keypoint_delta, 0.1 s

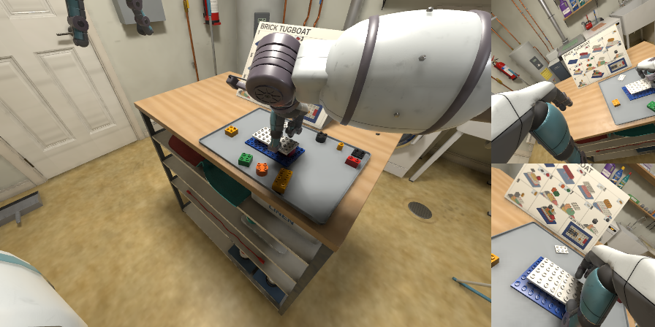R 111 321 428, 2 100 0, 65 -2 76, 31, tips 23 23 135, 24 94 137, 9 56 80. L -267 63 466, 0 100 0, -48 0 -88, 119, tips 21 14 152, 30 -130 154, 6 -130 154. Camera 362, 0 69 73, 100 0 0

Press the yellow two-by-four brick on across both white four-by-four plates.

R500485492501500492494500508t500498503i499501502m500499506 L500500500
